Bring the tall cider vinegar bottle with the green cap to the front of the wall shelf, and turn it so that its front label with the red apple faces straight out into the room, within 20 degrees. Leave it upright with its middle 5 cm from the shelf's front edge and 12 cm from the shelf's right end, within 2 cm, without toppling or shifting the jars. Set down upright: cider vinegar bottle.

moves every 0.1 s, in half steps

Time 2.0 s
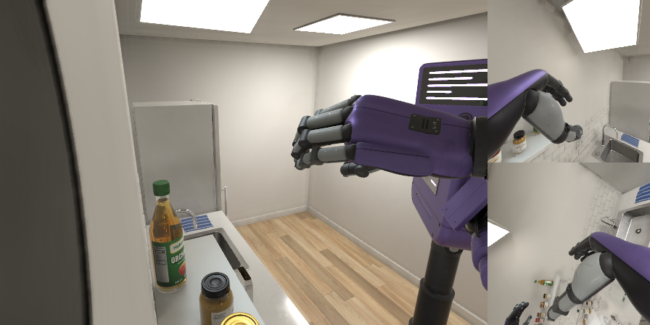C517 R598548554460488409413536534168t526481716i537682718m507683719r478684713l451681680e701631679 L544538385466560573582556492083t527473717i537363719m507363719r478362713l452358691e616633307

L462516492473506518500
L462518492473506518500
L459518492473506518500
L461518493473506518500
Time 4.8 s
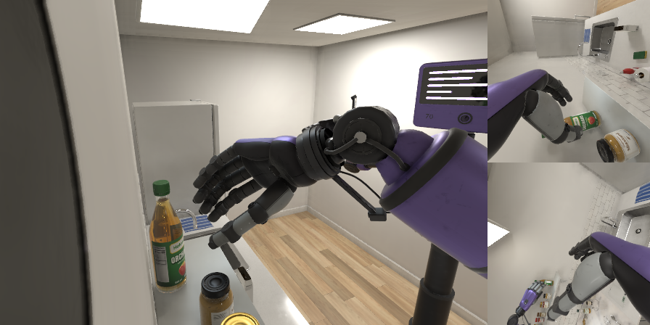C517 R598548554460488409413536534168t526481716i537682718m507683719r478684713l451681680e701631680 L484570371423562485519499402084t527473717i537363719m507363719r478362713l452358691e633580293

hold
hold
hold
L511498495
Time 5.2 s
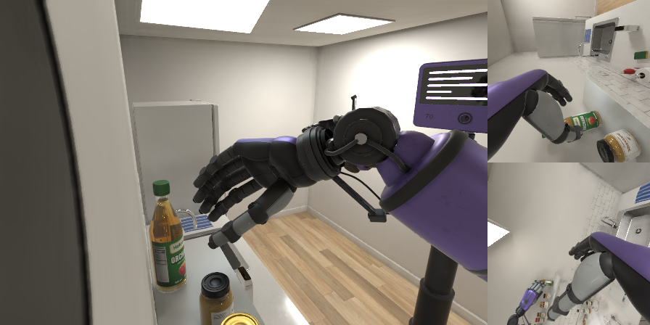C517 R598548554460488409413536534168t526481716i537682718m507683719r478684713l451681680e701631680 L484570372423562485519500402084t527473717i537363719m507363719r478362713l452358691e633581293

L513498493
hold
L513500493
hold
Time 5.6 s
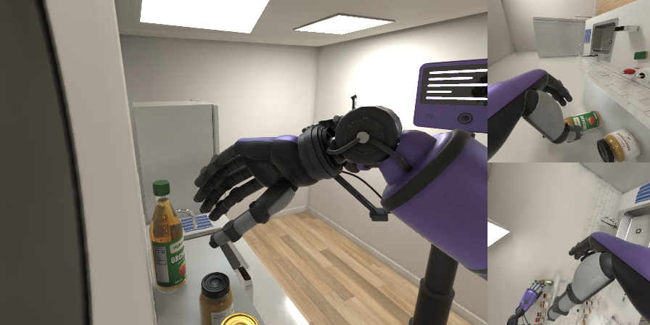C517 R598548554460488409413536534168t526481716i537682718m507683719r478684713l451681680e701631680 L484569371423562485519500402084t527473717i537363719m507363719r478362713l452358691e633582293

hold
L493508493
L476512489
L463516491
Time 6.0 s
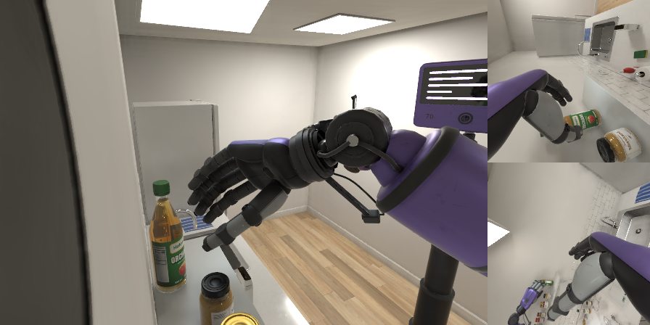C517 R599548554460488409413536534168t526481716i537682718m507683719r478684713l451681680e701631680 L480571371423562485519499402084t527473717i537363719m507363719r478362713l452358691e634577293

L456516492
L452518490
L454518489
L459516489
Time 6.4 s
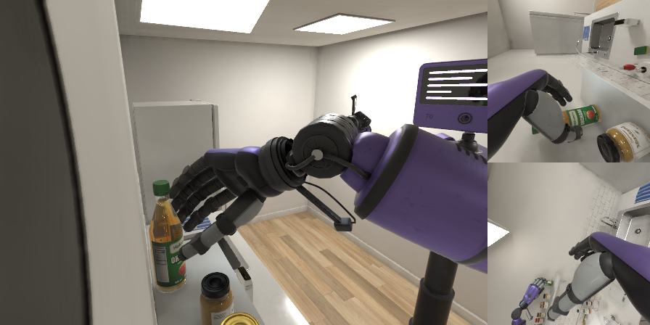C517 R598548554460488409413536534168t526481716i537682718m507683719r478684713l451681680e701631680 L468575369424564485519499402084t527473717i537363719m507363719r478362713l452358691e632565297

L465512489
L475508491
L483506494
L494502494
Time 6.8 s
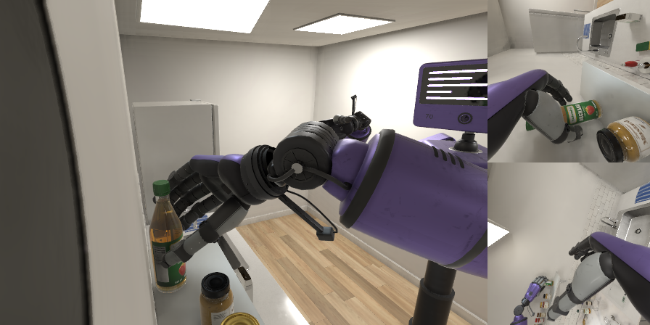C517 R598548554460488409413536534168t526481716i537682718m507683719r478684713l451681680e701631680 L461578368424563485519499402084t527473717i537363719m507363719r478362713l452358691e629561299

hold
hold
L509498497
Lt500496500i500504500m500504500r500504500l500505500
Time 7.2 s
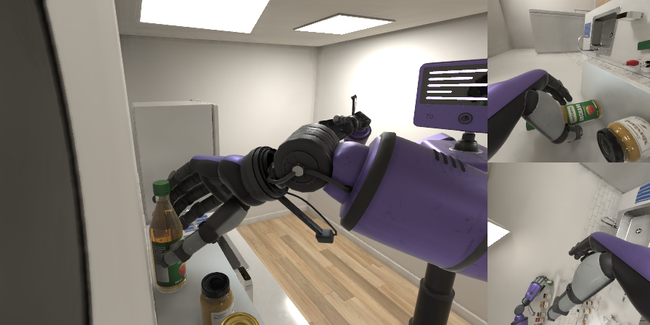C517 R599548554460488409413536534168t526481716i537682718m507683719r478684713l451681680e701631680 L461578368423562485519500402084t527473717i537363719m507363719r478362713l452358691e629562299

Lt500495500i500505500m500505500r500505500l500506500
Lm500505500r500505500l500506500
Lt499496500i500505500m500505500r500505500l500506500
Lt499497500i500505500m500505500r500505500l500505500
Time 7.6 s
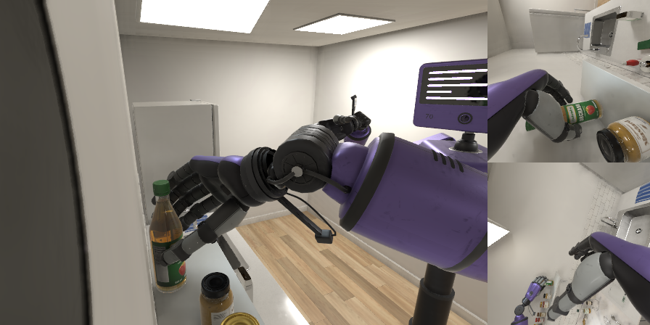C517 R598548554460488409413536534168t526481716i537682718m507683719r478684713l451681680e701631680 L461578368423562485519500402071t526468717i536370719m507370719r478369713l452367691e629562299

Lt500497500m500505500r500505500l500505500
Lt500496500i500504500m500505500r500505500l500505500
Lt500496500i500504500m500505500r500505500l500505500
Lt500496500i500504500m500505500r500505500l500505500
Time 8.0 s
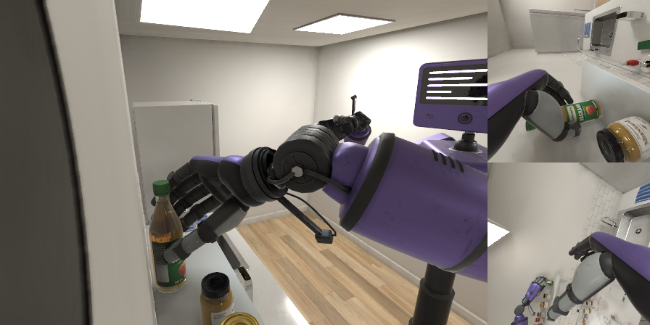C517 R598548554460488409413536534168t526481716i537682718m507683719r478684713l451681680e701631680 L461578368423562485519500402062t526465718i536375719m507377719r478375713l452373691e629562299

L509498495t500501500i500504500m500505500r500505500l500505500
Li500504500m499500500r500505500l500505500
Li500504500r500505500l500505500
Li501500500m500499499r500505500l500505500
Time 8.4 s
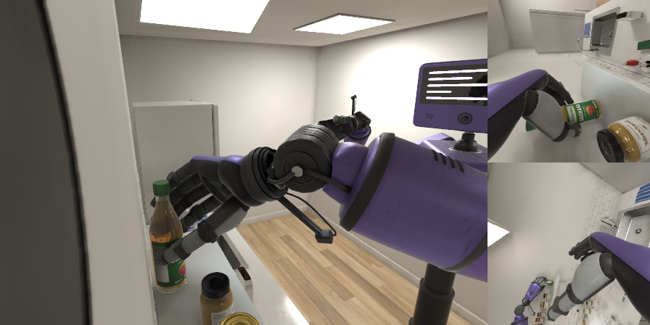C517 R598548554460488409413536534168t526481716i537682718m507683719r478684713l451681680e701631680 L461578369423562485519500402062t526466718i536379719m506377720r478382713l452380691e629563299

Lt501488499i500504499m501505499r500502500l500501500
Lt502476496i500510498m501508498
Lt502467493i499516496m500510497r500504499
L509496497t502470493m500510497
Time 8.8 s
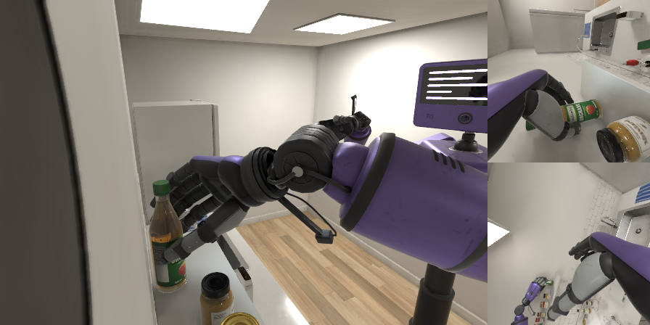C517 R598548554460488409413536534168t526481716i537682718m507683719r478684713l451681680e701631680 L461578368423562485519500402057t526462717i537379719m507378719r478383713l452380691e629562299

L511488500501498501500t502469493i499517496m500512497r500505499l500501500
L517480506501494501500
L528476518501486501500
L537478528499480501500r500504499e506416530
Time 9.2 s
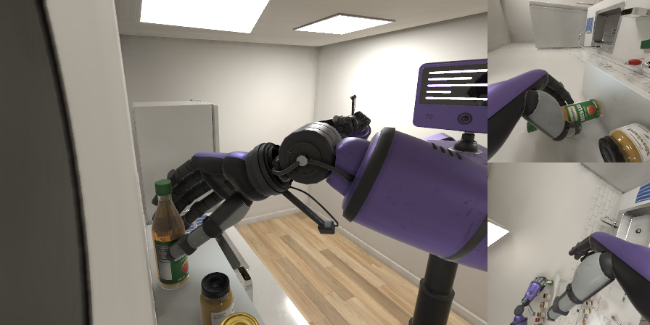C517 R598548554460488409413536534168t526482716i537682718m507683719r478684713l451681680e701631679 L463576371424562480526501404055t529461718i537380719m507379720r478386712l452381691e631560299

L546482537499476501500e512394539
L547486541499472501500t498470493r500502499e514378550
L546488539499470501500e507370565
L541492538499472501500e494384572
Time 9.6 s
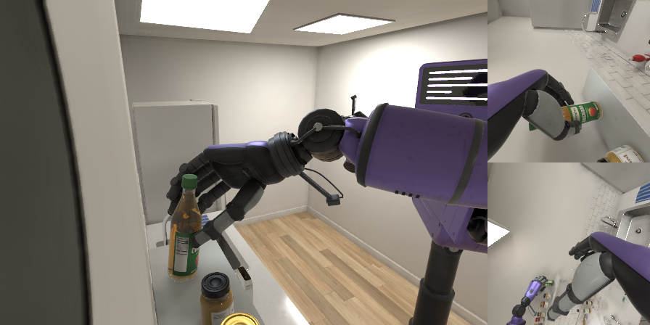C517 R598548554460488409413536534168t526481716i537682718m507683719r478684713l451681680e701631679 L471575378432562462549500413053t529460717i537381719m507378720r478386712l452381691e639538305

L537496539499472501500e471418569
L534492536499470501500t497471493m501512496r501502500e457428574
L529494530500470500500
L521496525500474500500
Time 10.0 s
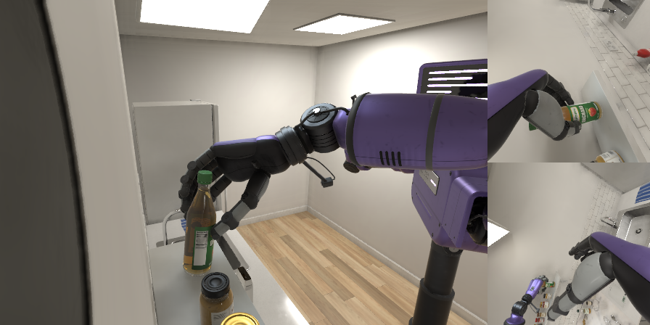C517 R598548554460488409413536534168t526481716i537682718m507683719r478684713l451681680e701631679 L477575384444562446570500428053t528460717i537382719m507378720r478386712l452381691e639522316

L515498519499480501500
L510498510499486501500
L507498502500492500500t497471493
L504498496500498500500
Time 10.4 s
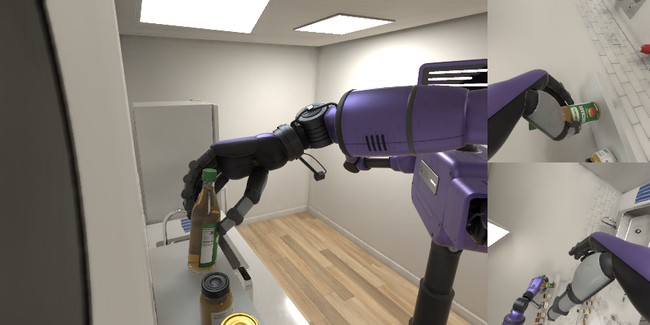C517 R598548554460488409413536534168t526481716i537682718m507683719r478684713l451681680e701631680 L479575386450561439577500437053t528460717i537382719m507378720r478386712l452381691e636513326

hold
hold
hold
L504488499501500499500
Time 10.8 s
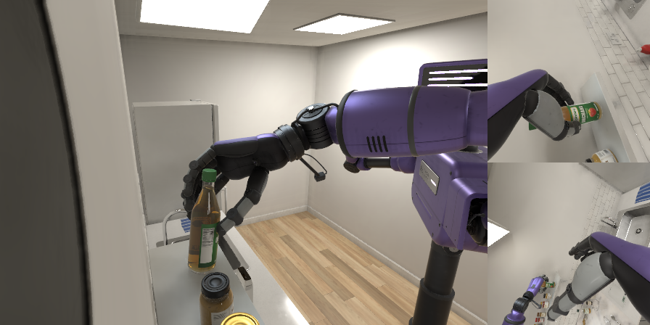C517 R598548554460488409413536534168t526481716i537682718m507683719r478684713l451681680e701631680 L479575386449562440577500436053t528460717i537382719m507378720r478386712l452381691e636514325

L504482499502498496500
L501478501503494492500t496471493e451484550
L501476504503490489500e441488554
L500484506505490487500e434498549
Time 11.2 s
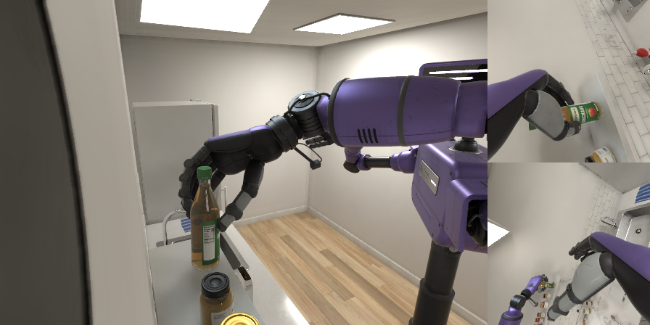C517 R598548554460488409413536534168t526481716i537682718m507683719r478684713l451681680e701631680 L478574386457566439579496439053t527460717i537382719m507378720r478386713l452381691e633513329

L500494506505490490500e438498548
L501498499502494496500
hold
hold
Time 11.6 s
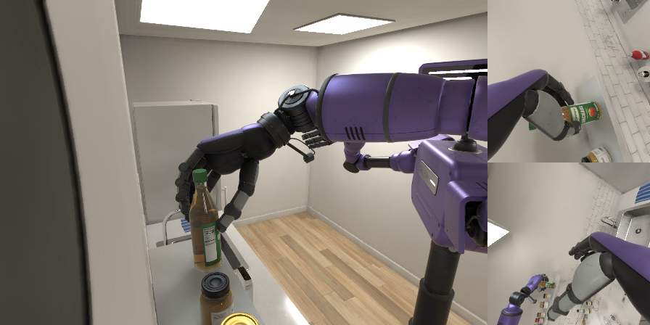C517 R598548554460488409413536534168t526482716i537682718m507683719r478684713l451681680e701631680 L478575386464570439582492443053t527460718i537382719m507378720r478386713l452381691e629513331

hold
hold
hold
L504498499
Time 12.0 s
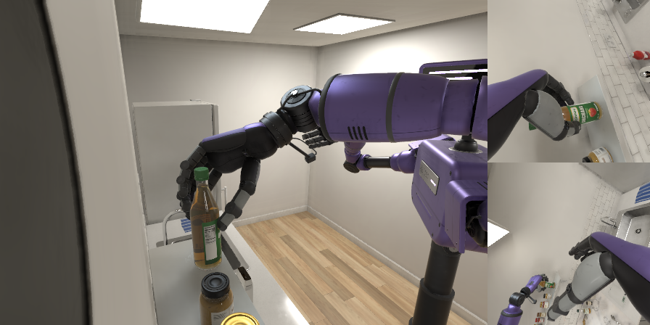C517 R598548554460488409413536534168t526481716i537682718m507683719r478684713l451681680e701631680 L478574387463570439582493443053t527460718i537382719m507378720r478386713l452381691e629513330

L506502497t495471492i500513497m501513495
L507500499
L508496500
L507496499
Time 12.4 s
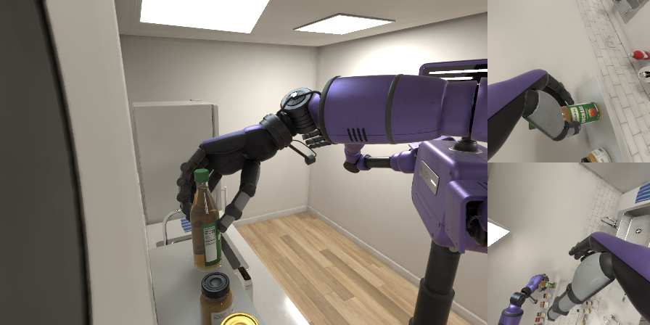C517 R598548554460488409413536534168t526481716i537682718m507683719r478684713l451681680e701631680 L478575387462570439582494443053t526460717i537382719m507378720r478385713l452381691e629514330

L506496497
hold
hold
L506500497t497478495i499509498m500510497
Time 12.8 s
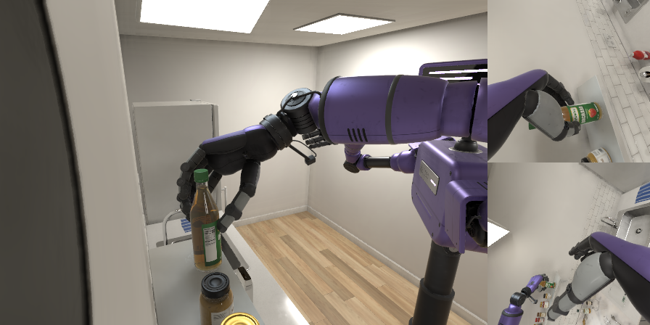C517 R598548554460488409413536534168t526481716i537682718m507683719r478684713l451681680e701631680 L478575387462570439582494443054t526460717i537382719m507378720r478385713l452381691e629514330

Lt499493499i500503500m500504499r500501500
Lt500501500i500499500m500499500r500499500l500499500
Lt500502500i500498500m500498500r500497500l500497500
Lt500502500i500496500m500496500r500496500l500496500
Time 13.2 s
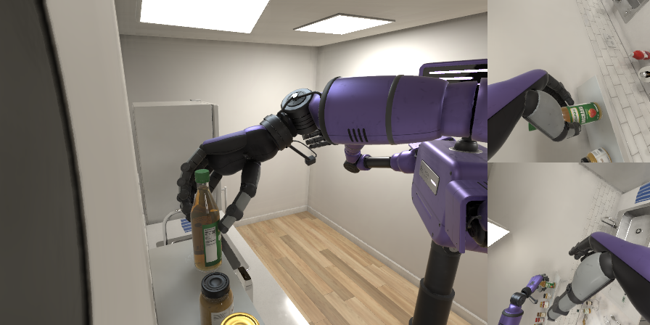C517 R599548554460488409413536534168t526481716i537682718m507683719r478684713l451681680e701631680 L478576387462570439582494443059t526464718i537381719m507376720r478383713l452379691e629514330

Lt500503500i500495500m500495500r500495500l500495500
Lt500510500i500487501m500489500r500484500l500483500
Lt500514499i500484500m500487499r500479500l501483500
Lt500511499i500487500l500486500
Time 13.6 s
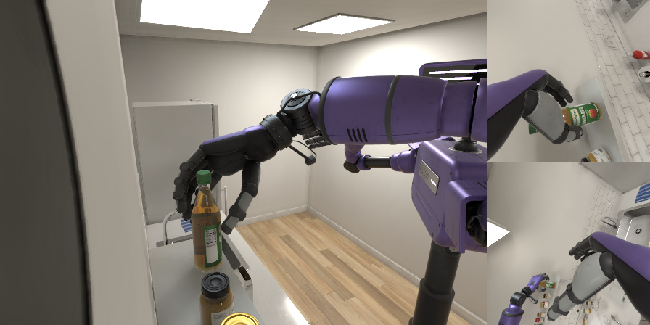C517 R598548554460488409413536534168t526481716i537682718m507683719r478684713l451681680e701631680 L478576387463570439582493442085t526476717i537365719m507363719r478364713l453362691e629514330

Lt500503500l500493500
hold
L504496496t500497500i499499500
L507496499t500498500
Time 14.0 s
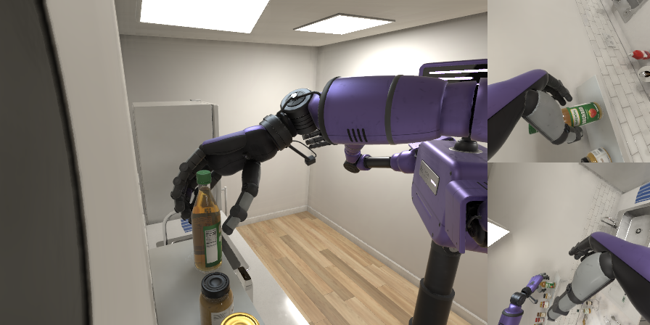C517 R598548554460488409413536534168t526481716i537682718m507683719r478684713l451681680e701631680 L478576387463570439582493443088t526476717i537362719m507361719r478360713l452357691e629514330

L514492512
L522490526
L531484542500500500500e459494539
L541480552e457498538
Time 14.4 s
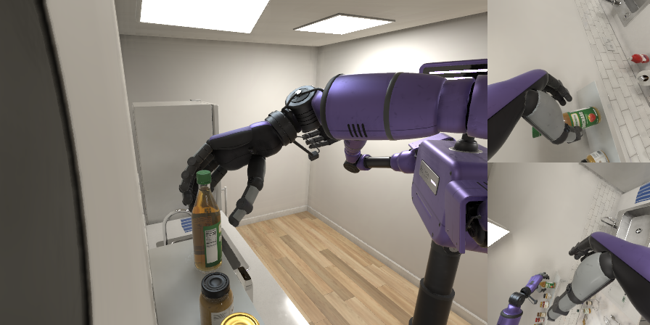C517 R598548554460488409413536534168t526481716i537682718m507683719r478684713l451681680e701631679 L483573394462570439582494442087t526475717i536361719m507361719r478360713l452357691e629513331

L551478559e463484549
L558476567e459488547
L566474570e462484550
L569478567e462486550
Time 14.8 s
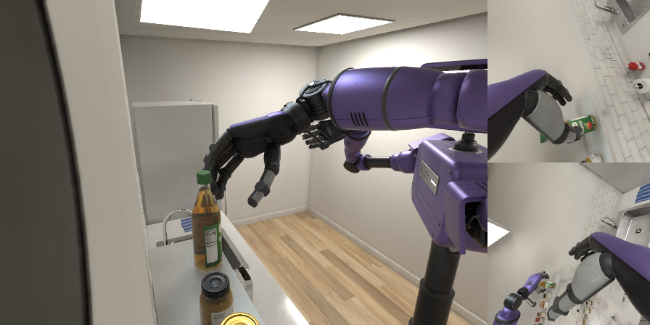C517 R598548554460488409413536534168t526481716i537682718m507683719r478684713l451681680e701631679 L493569407462569439582494442087t526475717i536361719m507361719r478360713l452357691e628511334

L568480560e459492544
L564486547e468486544
L553490533
L543492522
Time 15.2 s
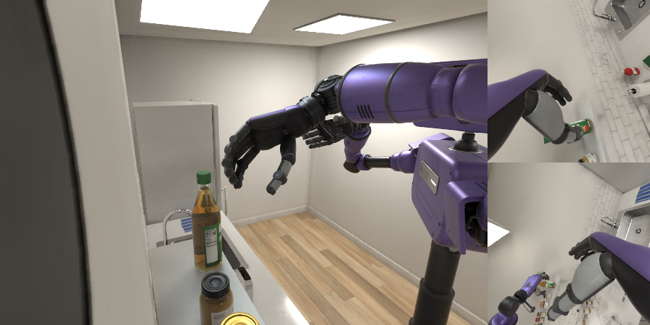C517 R598548554460488409413536534168t526481716i537682718m507683719r478684713l451681680e701631680 L506566418461569439581495442087t526475717i536361719m507361719r478360713l452357691e628509336

L528494512
hold
L503500497
hold
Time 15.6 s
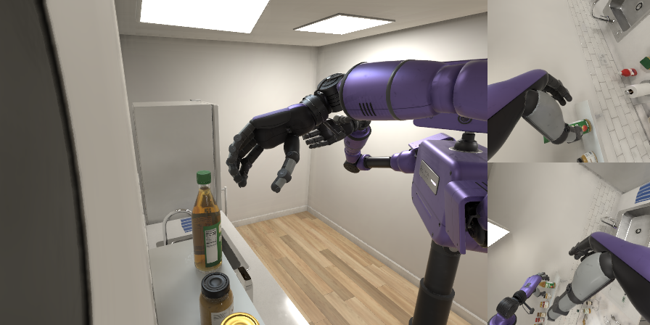C517 R598548554460488409413536534168t526481716i537682718m507683719r478684713l451681680e701631680 L509566420462570439582493442087t526475717i536361719m507361719r478360713l452357691e629508337

hold
hold
hold
L506496497
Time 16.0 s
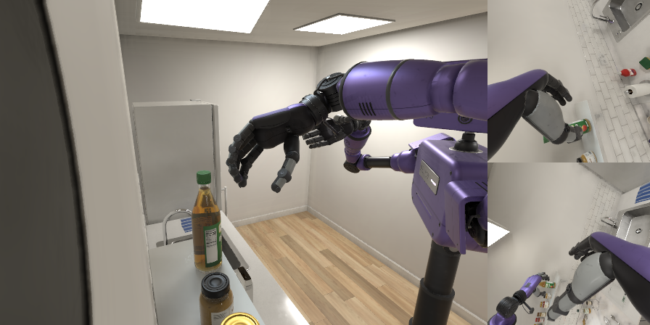C517 R599548554460488409413536534168t526481716i537682718m507683719r478684713l451681680e701631680 L509565420463570439582493443087t526475717i536361719m507361719r478360713l452357691e628508338

hold
L503498497
hold
hold
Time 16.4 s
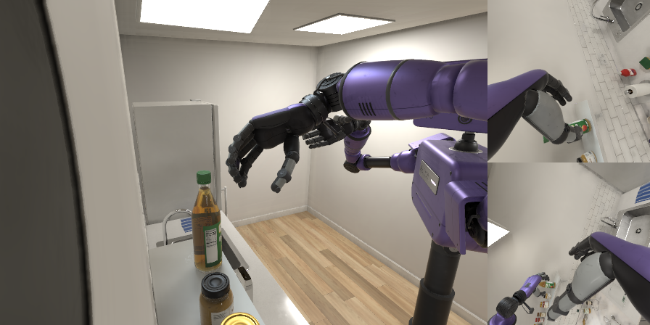C517 R598548554460488409413536534168t526481716i537682718m507683719r478684713l451681680e701631679 L509565420463570439582493443087t526475717i536361719m507361719r478360713l452357691e629508337

hold
hold
hold
hold
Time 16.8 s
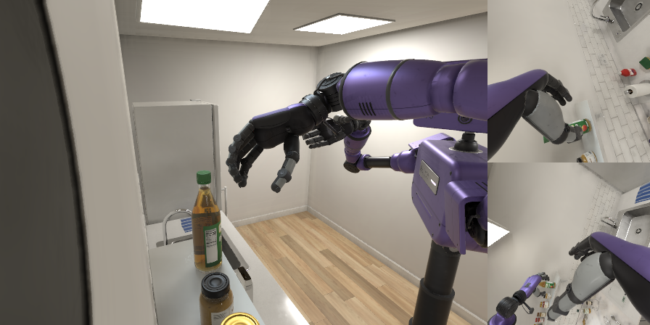C517 R598548554460488409413536534168t526481716i537682718m507683719r478684713l451681680e701631680 L509565420463570439582493443087t526475717i536361719m507361719r478360713l452357691e629508338

hold
hold
hold
hold
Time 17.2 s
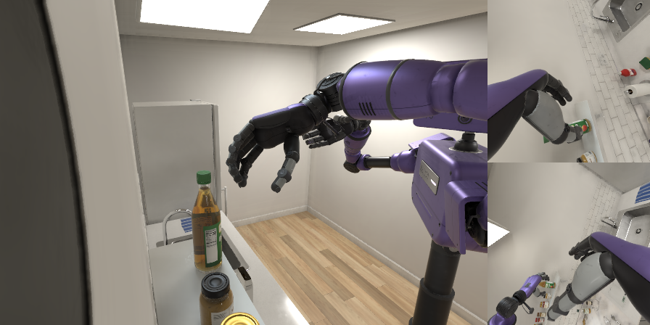C517 R599548554460488409413536534168t526481716i537682718m507683719r478684713l451681680e701631680 L509565420463570439582493443087t526475717i536361719m507361719r478360713l452357691e629508337

hold
hold
hold
hold
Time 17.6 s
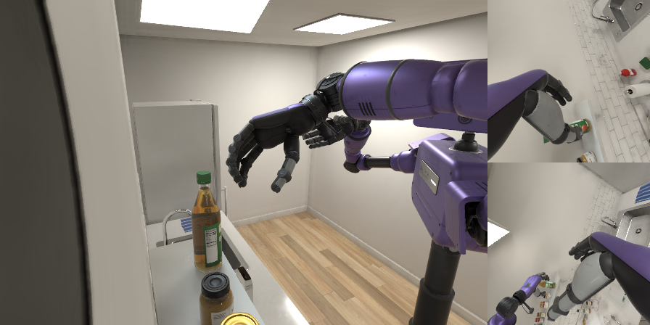C517 R598548554460488409413536534168t526481716i537682718m507683719r478684713l451681680e701631680 L509565420463570439582493443087t526475717i536361719m507361719r478360713l452357691e629508337

done
